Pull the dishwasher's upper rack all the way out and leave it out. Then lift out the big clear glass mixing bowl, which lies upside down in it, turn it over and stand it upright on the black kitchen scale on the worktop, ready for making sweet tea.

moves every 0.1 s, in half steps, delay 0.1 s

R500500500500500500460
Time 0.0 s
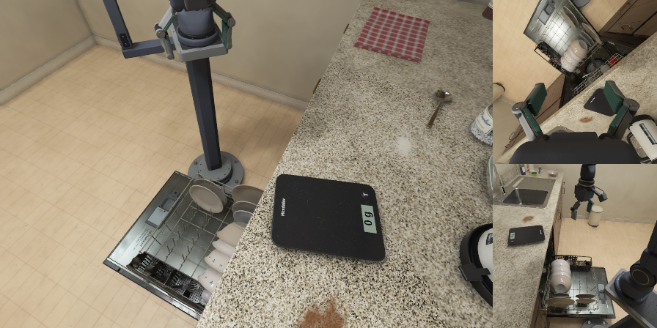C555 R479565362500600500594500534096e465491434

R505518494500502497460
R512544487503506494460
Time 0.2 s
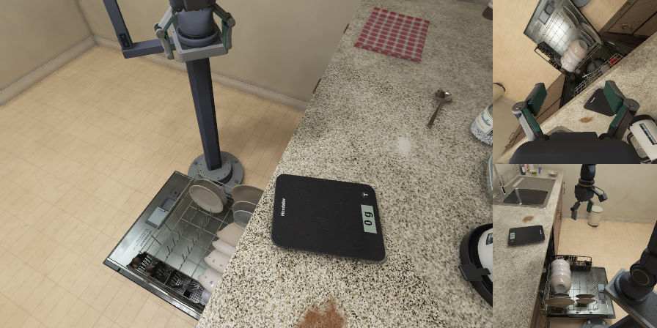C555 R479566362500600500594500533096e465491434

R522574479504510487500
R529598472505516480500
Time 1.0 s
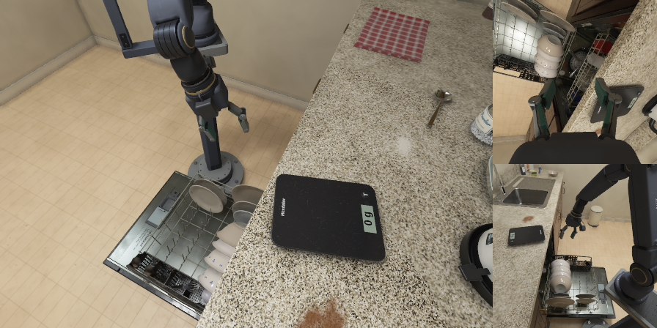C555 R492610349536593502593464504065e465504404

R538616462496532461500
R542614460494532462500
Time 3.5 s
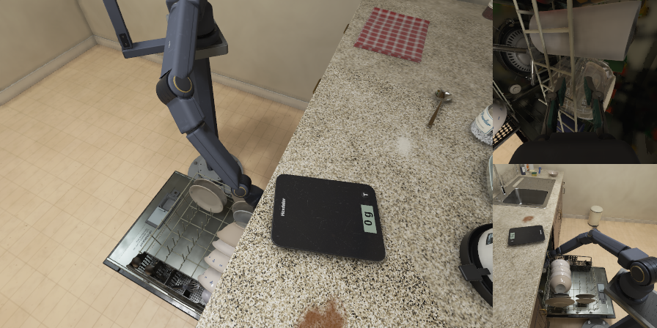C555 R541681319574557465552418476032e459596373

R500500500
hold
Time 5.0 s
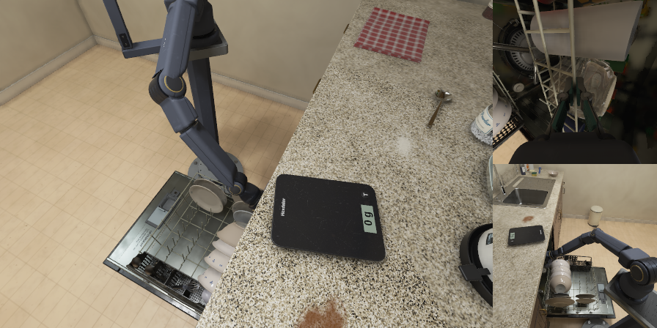C555 R536681321574558465553419475003e454596374

R439500528502500504500
R428500534502500504500
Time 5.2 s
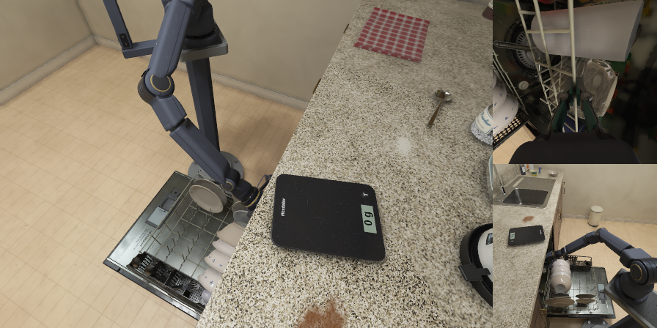C555 R530681324573560466554420475003e447596375

R416500537503500506500
R410500542504500507500
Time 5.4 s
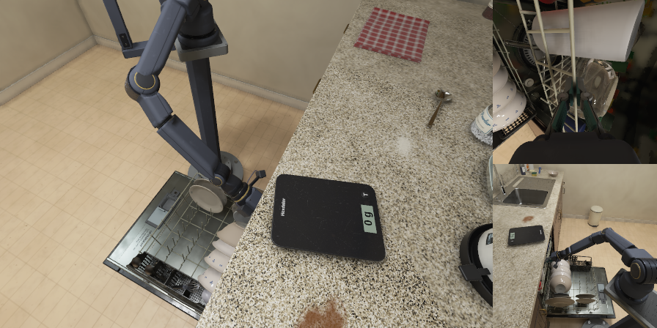C555 R522681328572561466555421474003e438597377

R405500543503500506500
R401500545503500506500
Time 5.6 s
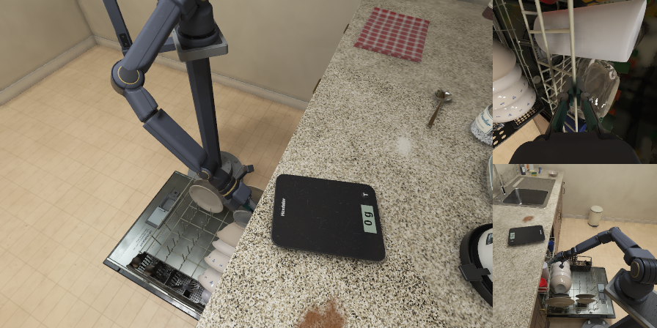C555 R512682332570563467557422473003e429595381

R398500545503500508500
R400500543503500508500
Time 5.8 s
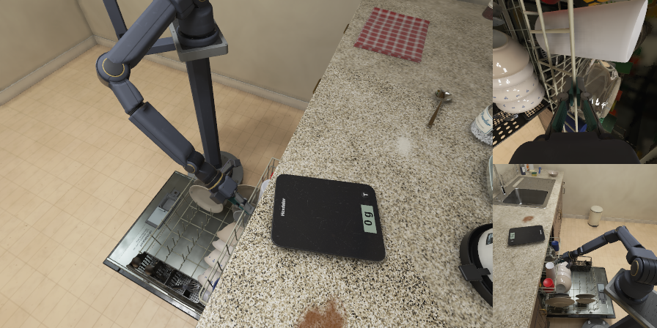C555 R501682338569565468559424472003e420593385

R401500545503500508500
R401500545503500506500
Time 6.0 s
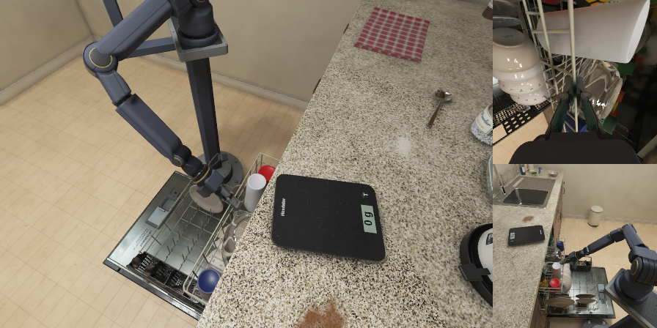C555 R490682343567567468561426472003e413588388

R398500545503500506500
R398500545503500508500
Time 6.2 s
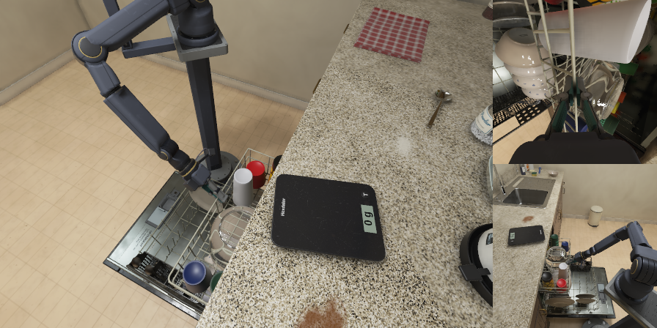C555 R479682348566568469562427471003e408583391

R400500543503500508500
R404500542503500508500
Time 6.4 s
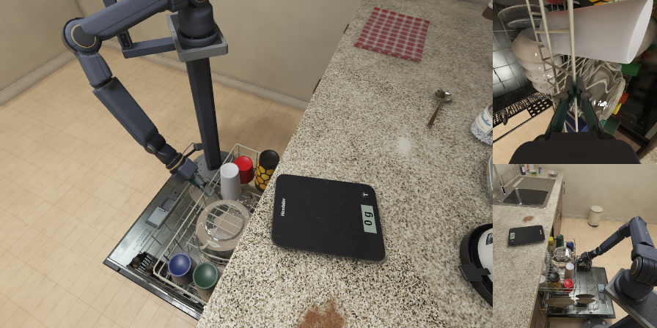C555 R468682353564571470564429470003e407576391

R405500540503500508500
R414500537502500507500
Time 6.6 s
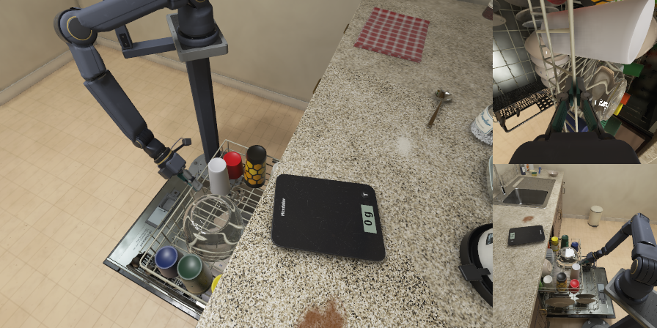C555 R458682358562572471566431469003e406571392

R422500531502500507500
R436500525
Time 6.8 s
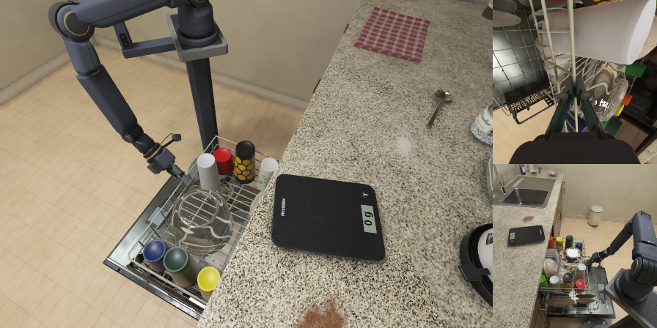C555 R449682362561574471567433468003e406567392

R446500520502500504500
R455500516502500504500
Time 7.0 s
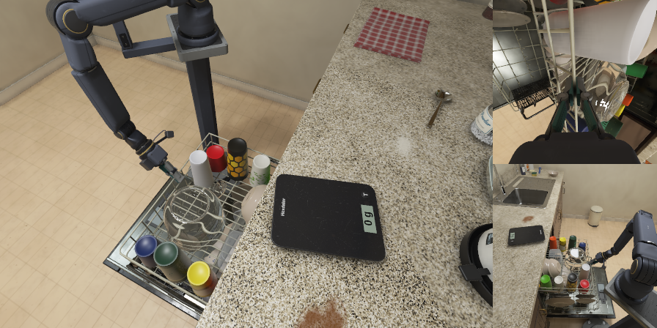C555 R443682365560575472568433468003e405566392

R466500510502500504500
R476500505
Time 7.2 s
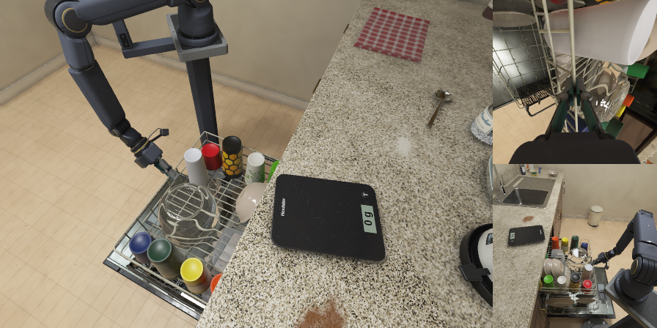C555 R439682367559576473568434468003e405565393

R480500504500500503500
R485500502
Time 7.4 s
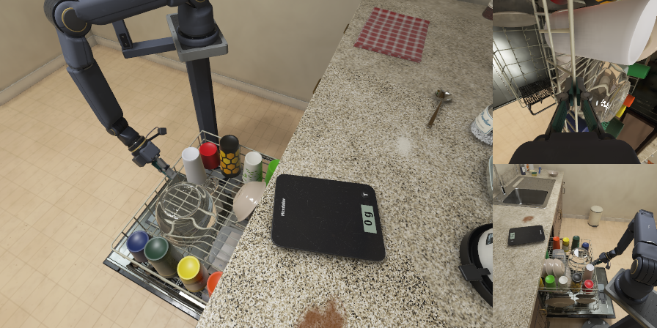C555 R437682368559576473569435468003e405565393

hold
hold
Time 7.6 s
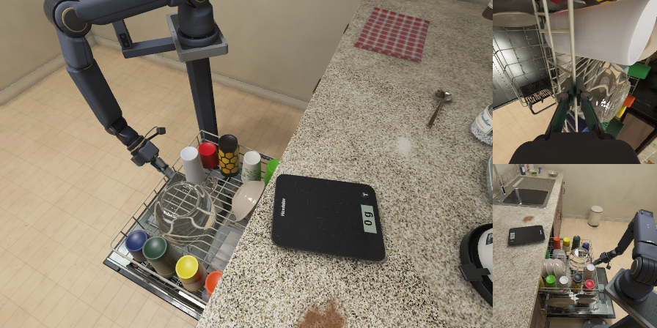C555 R436682368559576473569435467003e405564393

R500500500500500500500
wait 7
R500500500500500500534
R496500499
R493500499500500503500e507498493
R491500497e508496491
Re504498496
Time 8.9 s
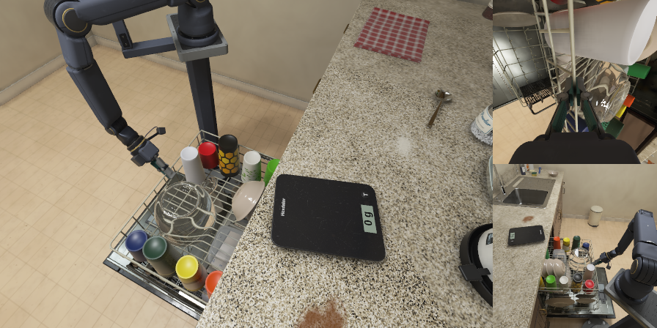C555 R436682368559576473569435467003e406564392

hold
hold
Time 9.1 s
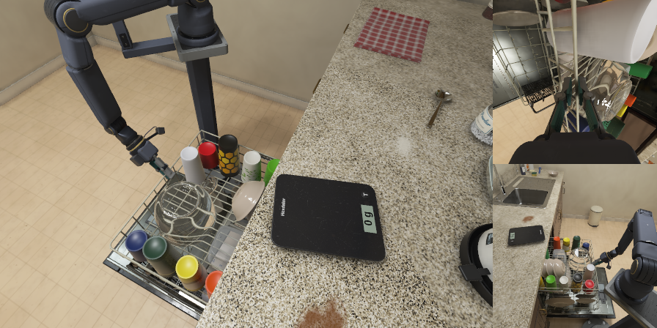C555 R435682368558577473569436467014e406564392

hold
hold
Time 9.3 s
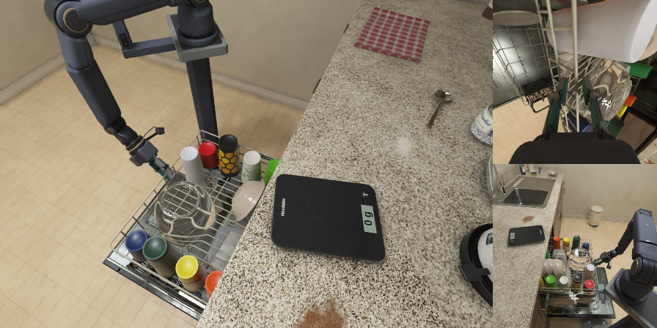C555 R435682368558577473569436467031e406564392

hold
hold
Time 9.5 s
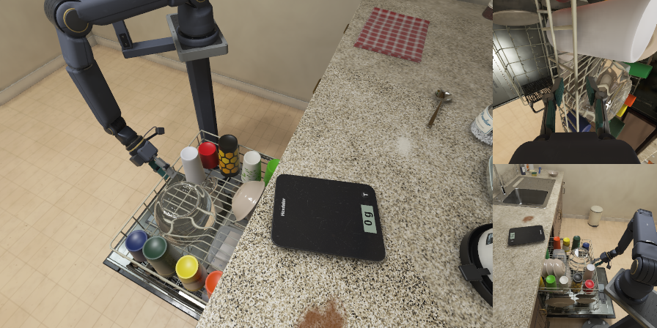C555 R435682368558577473570436467040e406564392

hold
Re508500491
Re514500488
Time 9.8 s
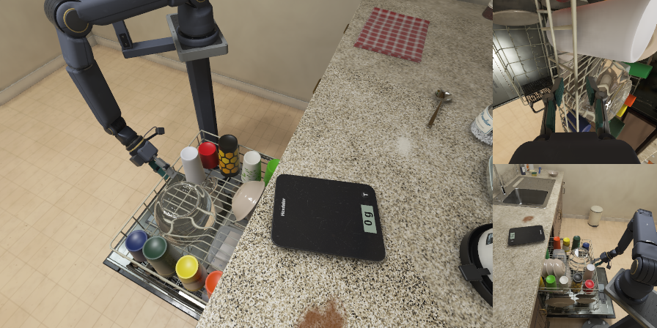C555 R435682368558577473569436467040e406564392

R497496503e514496488
R483480509e517482488
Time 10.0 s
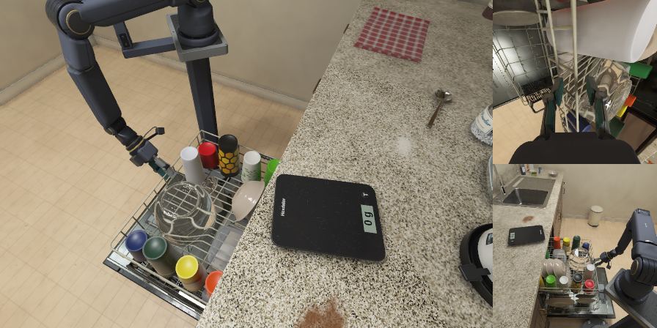C555 R435682368558577473569436467040e408564390

R471458514500498500500e526464483
R469436515501490501500e542446476
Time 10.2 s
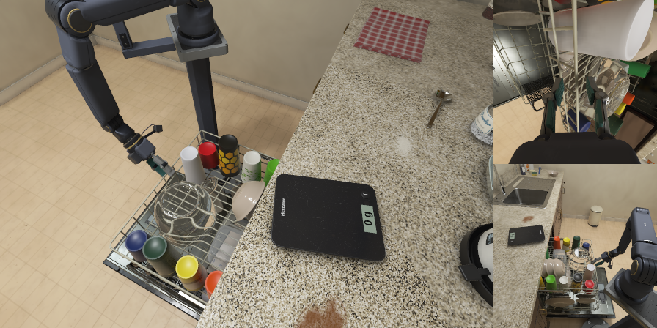C555 R433679369558577473570436468040e409562389

R477422516503480503500e547434478
R493428510504462507500
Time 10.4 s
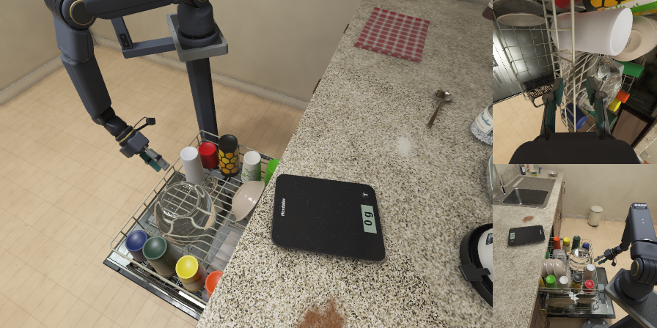C555 R430671371558578476572437471040e414556387

R510442504506446511500
R517454502506438514500
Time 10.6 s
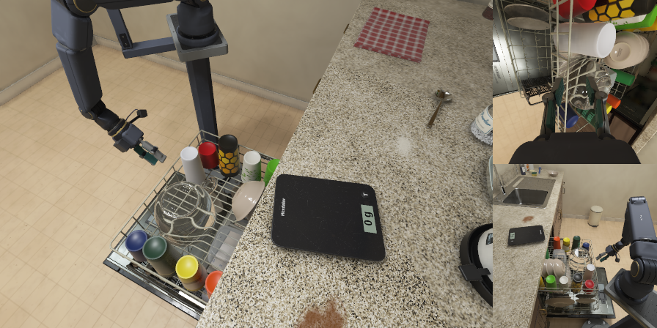C555 R429663372559580487578440482040e419549385

R520460499505436515500
R523468499502436515500
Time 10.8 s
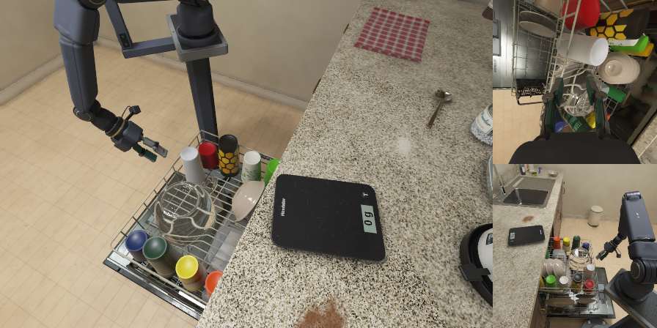C555 R431658372555583502583445500040e427544382

R525474499501438514500
R528480496498438514500e579480486
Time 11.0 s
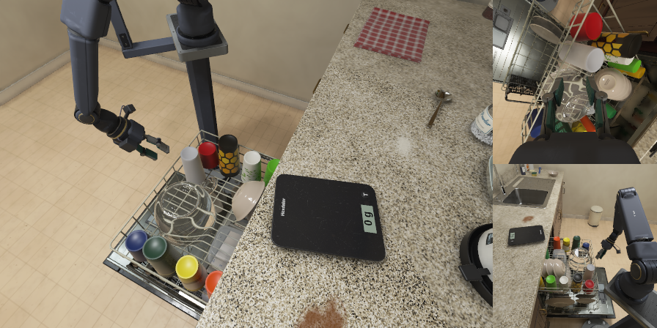C555 R434655372548586515584450520040e435541380

R530486495498438514500
R531490496495438514500
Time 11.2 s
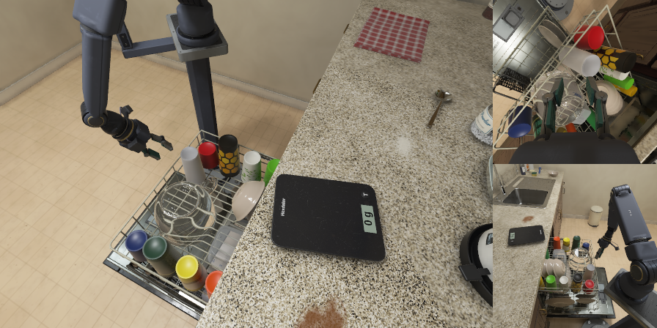C555 R437653372539589525579454540040e444538378

R530492495493438513500
R531494493492438512500
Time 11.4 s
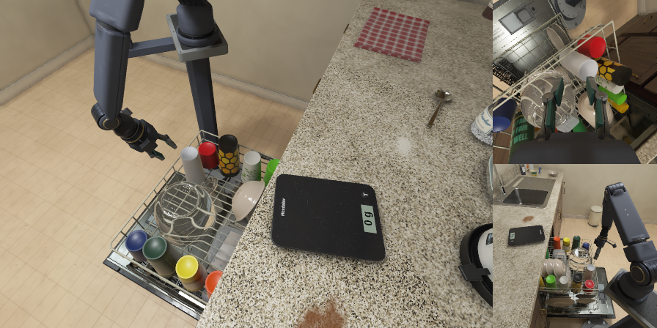C555 R440652371527591530570460559040e452536377

R531496493490438510500
R531498493490438510500
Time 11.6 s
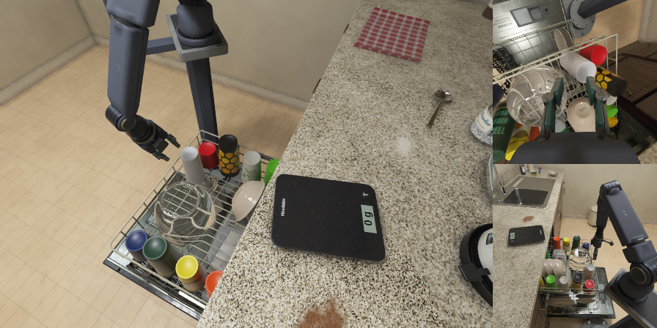C555 R444651370515593533555465575040e459534378

R531500493489438509500
R532502492486438506500e556484514
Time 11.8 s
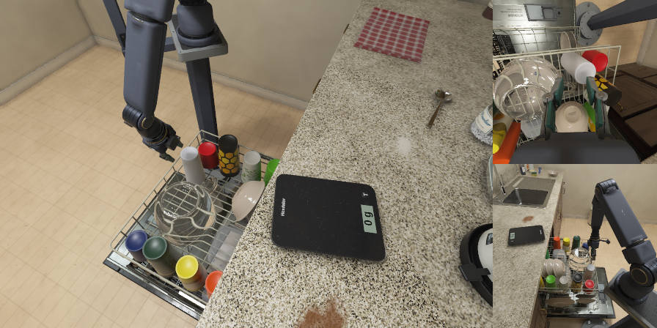C555 R447651370504595531537469588040e466532379

R532502492486440506500
R532500492486440503500
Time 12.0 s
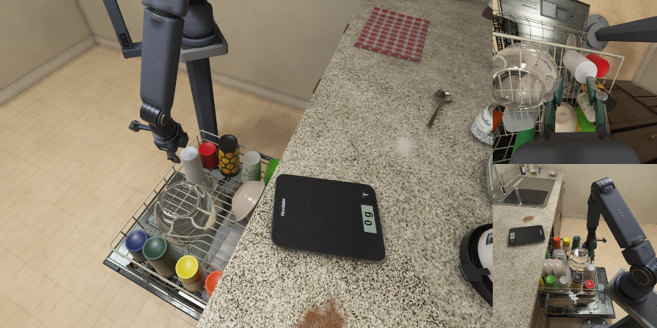C555 R451651369495596526515475596040e472530380

R534502490486438501500
R536504490486438501500
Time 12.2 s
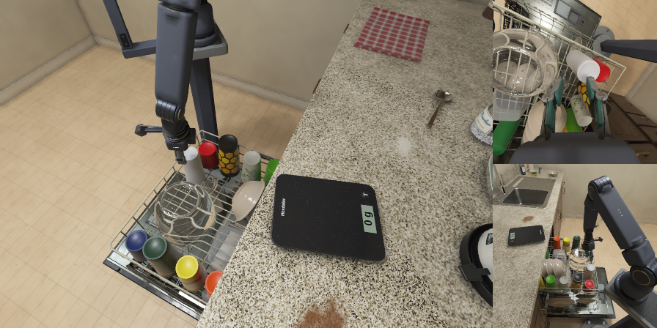C555 R454651368489598519493480598040e476528382

R536508490486438498500
R538514492487438496500
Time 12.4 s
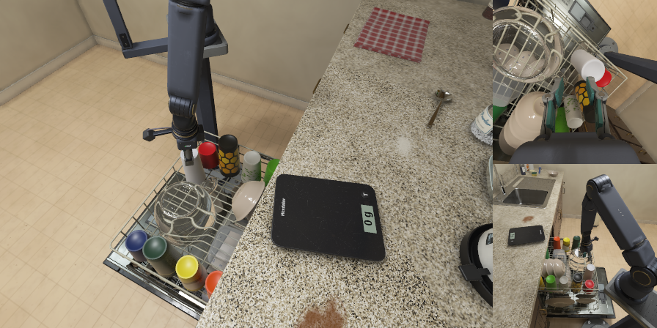C555 R458652367485598510470485594040e479527384

R539520490486440495500
R539528490487442493500
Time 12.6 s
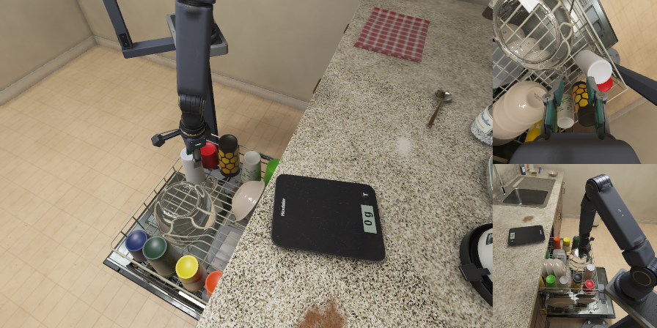C555 R463654366485599502448491585040e480526385

R535536492490446493500
R531540493494462495500
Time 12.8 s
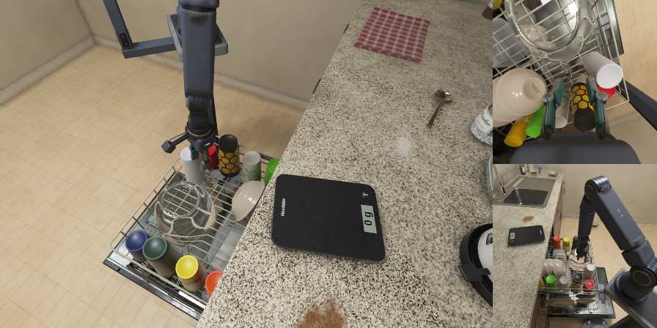C555 R467657364488599494430496572040e480528384

R524540495496482496500
R514524497497494497500
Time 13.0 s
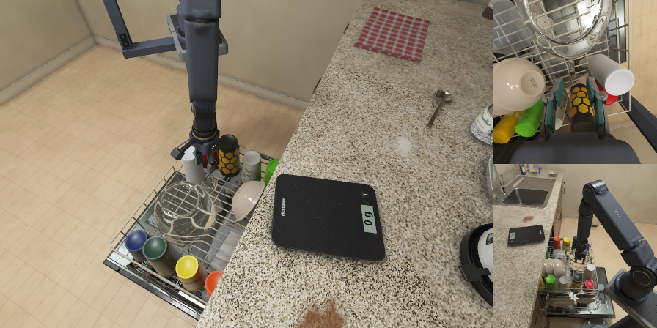C555 R470662364491599491422498563040e481531382

hold
R500500500500500500500
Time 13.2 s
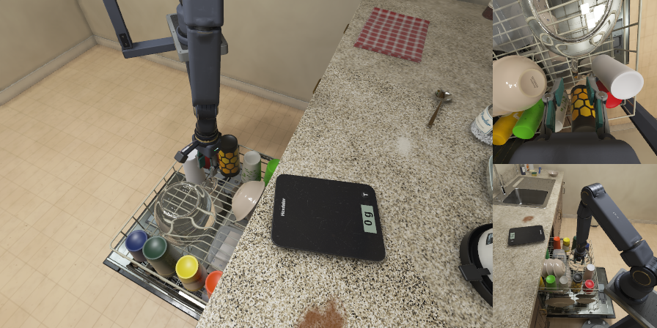C555 R471664363491599490421499561040e481534380

hold
R499504501
R499520501
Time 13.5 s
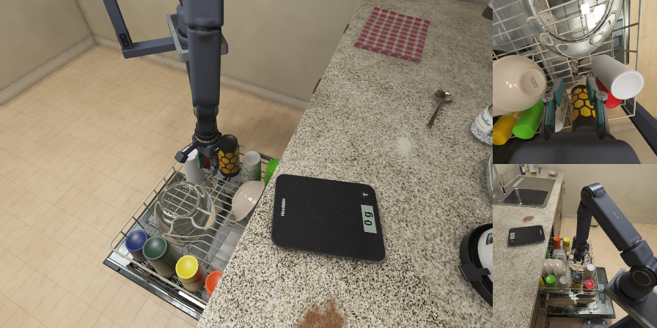C555 R471664363491599490421499561040e481534380

R499538499
R497558497501498499500
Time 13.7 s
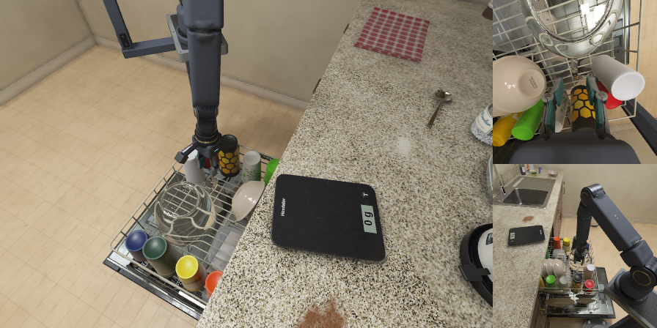C555 R471666364491599490421499561040e481536379

R497572494
R496578493
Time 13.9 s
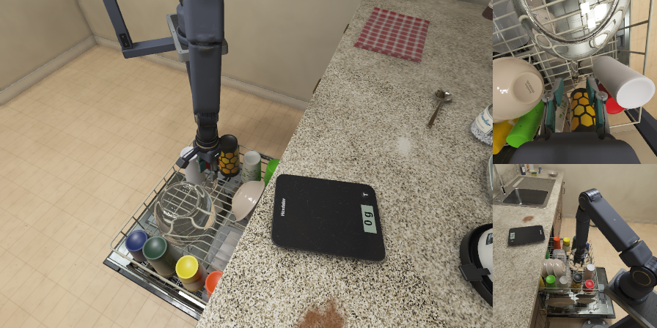C555 R471672363492599491421499561040e481542377

R494574495499498499500
R496560496
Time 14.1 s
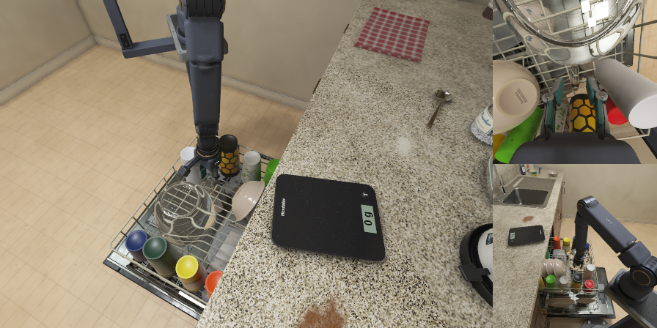C555 R470681362492599491421499561040e481550374

R496546496
R497534497
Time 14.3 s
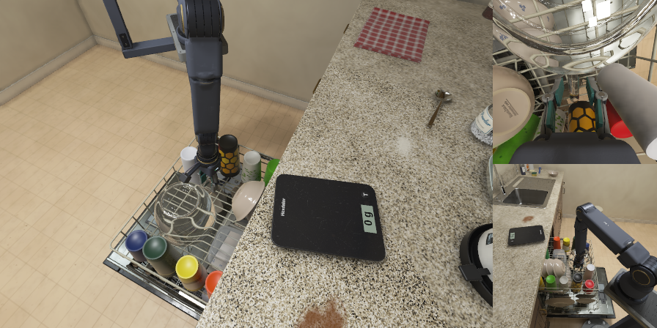C555 R470688362493599491420500560040e480557372

R499524499
R499514499
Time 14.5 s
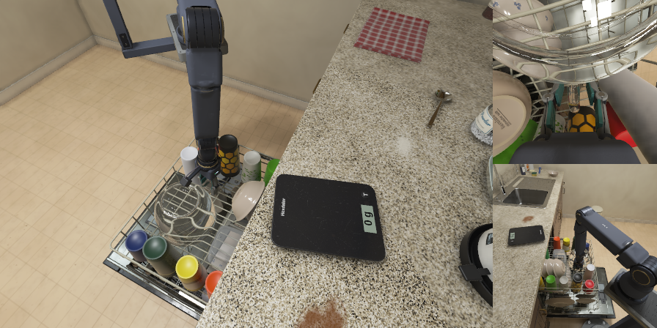C555 R469692362493599491420500560040e480561372

hold
hold
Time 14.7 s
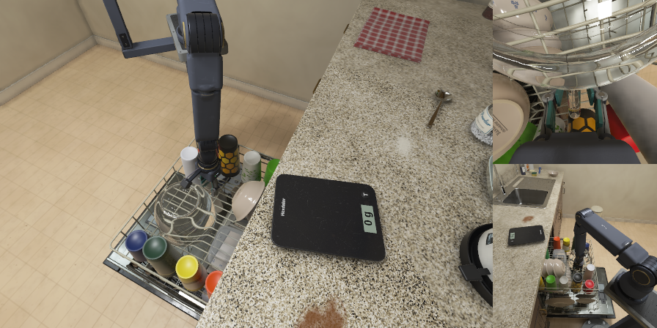C555 R469694361493599490420500560040e480563371

R500498500500500500460
hold
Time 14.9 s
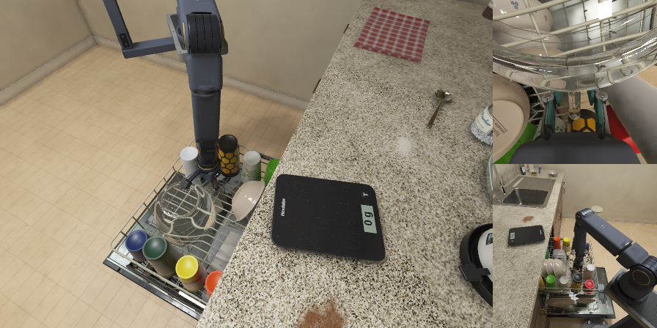C555 R469694361493599490420500560040e480563371

hold
hold
hold
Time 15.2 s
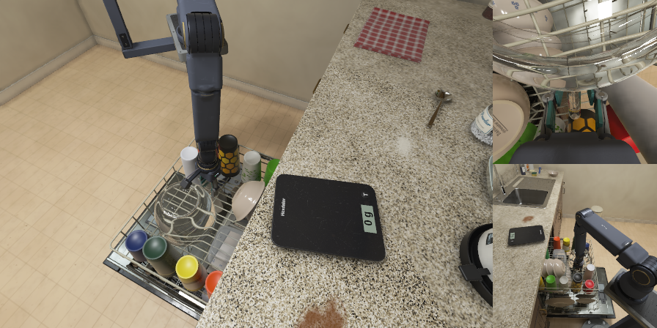C555 R469694361493599490420500560040e480563371

hold
hold
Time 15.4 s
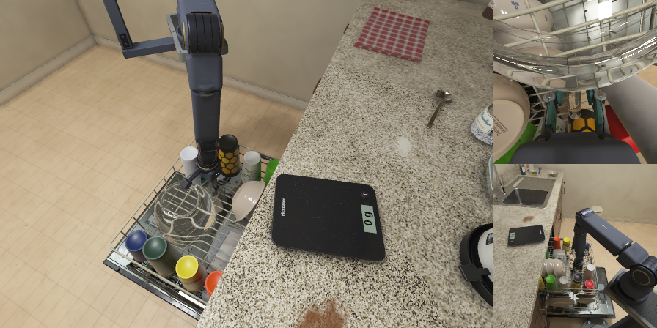C555 R469694361493599490420500560033e480563371

hold
hold
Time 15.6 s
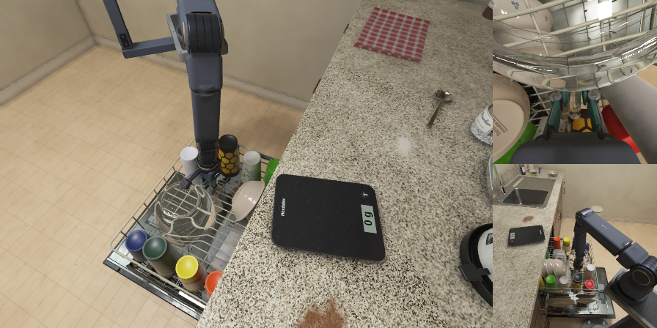C555 R469694361493599490420500560017e480563371

hold
hold
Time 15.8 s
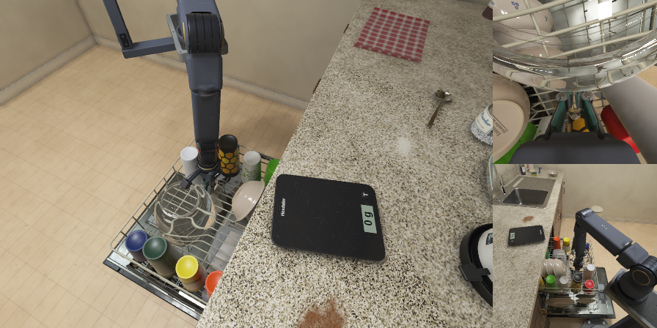C555 R469694361493599490420500560003e480563371

hold
hold
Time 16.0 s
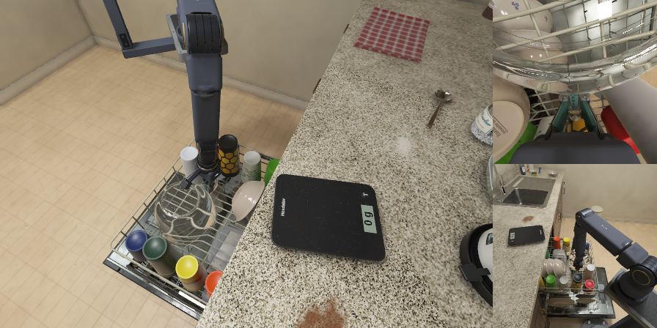C555 R469694361493599490420500560000e480563371

hold
R501486501493500504500e520488505
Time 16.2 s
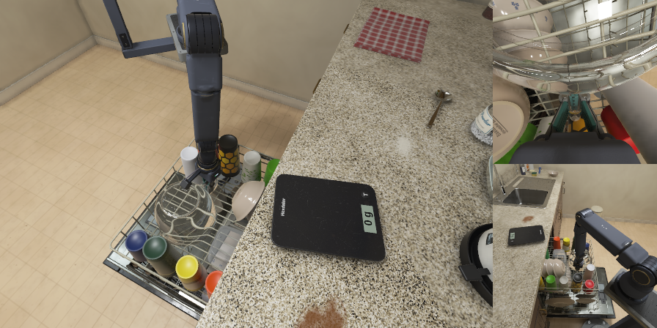C555 R469694361493599490420500560000e480563371

R500470500488500510500
R500448497483500512500
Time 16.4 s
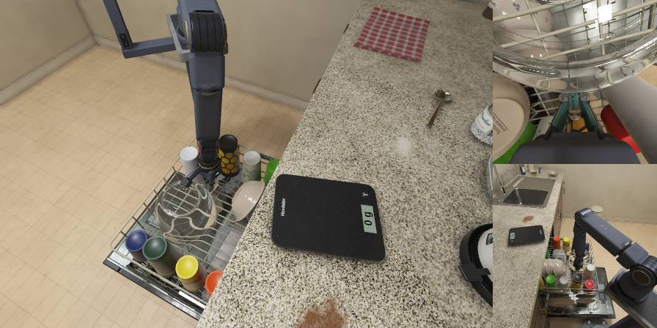C555 R469693362491599489420499560000e481562372

R497424489478502515500
R500398494483500512500
